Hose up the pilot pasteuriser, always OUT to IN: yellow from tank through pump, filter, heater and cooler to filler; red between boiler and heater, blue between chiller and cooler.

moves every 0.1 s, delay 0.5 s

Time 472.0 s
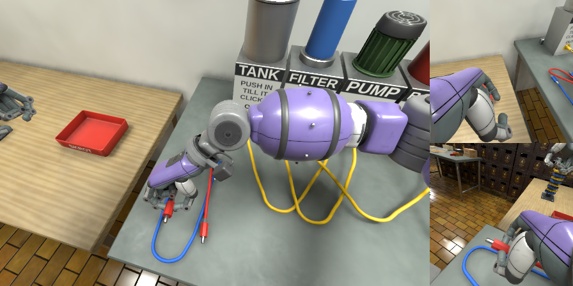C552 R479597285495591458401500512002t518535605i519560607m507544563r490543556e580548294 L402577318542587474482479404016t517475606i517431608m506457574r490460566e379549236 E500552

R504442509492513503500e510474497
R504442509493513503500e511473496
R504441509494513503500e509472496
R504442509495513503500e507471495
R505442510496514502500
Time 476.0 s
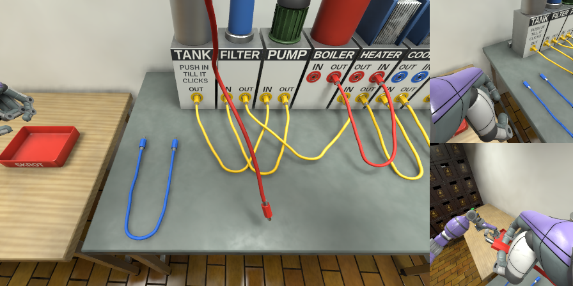C552 R484500299446571454435500576002t518535605i519560607m507544563r490543556e590503287 L402577317541587474482479404016t517475606i517431608m506457574r490460566e379549235 E500552

hold
R508500501500503500500
R517500503500506501500
R527500505499509501500
R535500507499512501500
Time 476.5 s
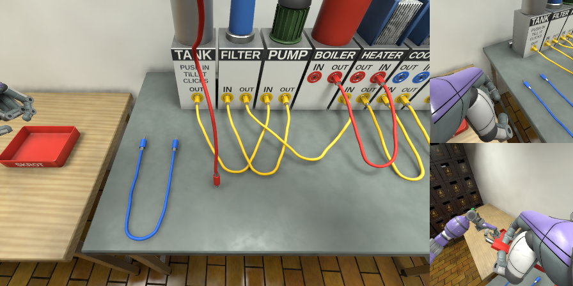C552 R484500299446571454435500576002t518535605i519560607m507544563r490543556e590503287 L402577318542587474482479404016t517475606i517431608m506457574r490460566e379549236 E500552

R547500508499516502500
R556500509499520502500e540508459
R562500511499522502500e540510453
R561500510499521502500
R561501511499521503500
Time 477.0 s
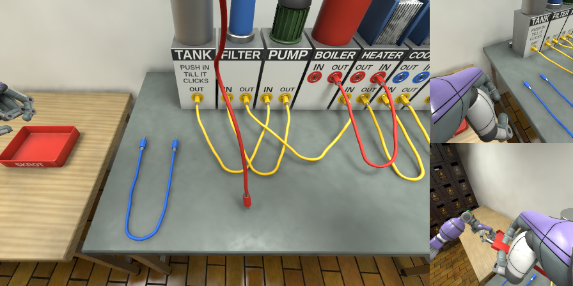C552 R492500301441569459443500582002t518535605i519560607m507544563r490543556e600505281 L402577318542587474482479404016t517475606i517431608m506457574r490460566e379549236 E500552

R560500511499522503500
R559501510499522502500
R558502510500521502500
R558504510500522502500
R558506510500522502500
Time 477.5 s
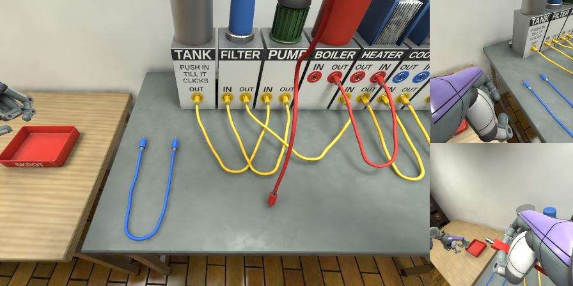C552 R522500308426565483477499597002t518535605i519560607m507544563r490543556e619512257 L402577317542587474482479404016t517475606i517431608m506457574r490460566e379549236 E500552

R559510510500524501500
R556515510500524500500
R551525509500525499500
R544534508499524497500
R527545505497520495500
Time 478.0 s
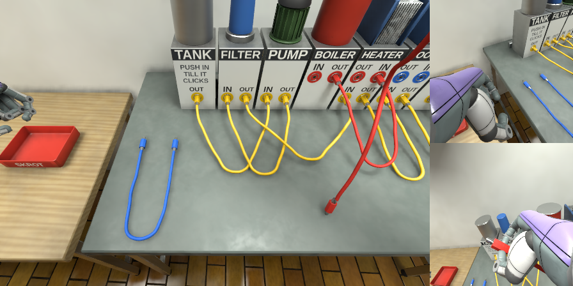C552 R554501315422561514518500598002t518535605i519560607m507544563r490543556e627520237 L402577317542587474482479404016t517475606i517431608m506457574r490460566e379549236 E500552

R513554504494518493500e501506488
R509557507492518491500e501504503
R512553513490519490500
R519549521488522490500
R524542527487523491500
